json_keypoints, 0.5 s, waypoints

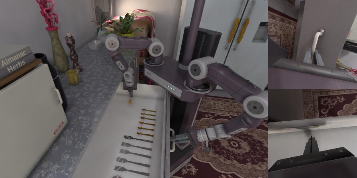R 175 -308 33, -18 -15 -97, -79 61 6, 2. L 238 237 76, 60 -62 -50, 35 -36 86, 13. Camera 736 564 819, -46 -68 -57, -83 56 1
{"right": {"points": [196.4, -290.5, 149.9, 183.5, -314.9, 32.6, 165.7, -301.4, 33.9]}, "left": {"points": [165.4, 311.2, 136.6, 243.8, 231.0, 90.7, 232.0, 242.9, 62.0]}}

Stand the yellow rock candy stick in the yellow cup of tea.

{"right": {"points": [255.8, -234.4, 257.0, 238.9, -233.1, 137.8, 221.8, -223.5, 142.0]}, "left": {"points": [165.4, 311.5, 136.8, 241.9, 234.1, 85.1, 234.8, 241.3, 67.8]}}
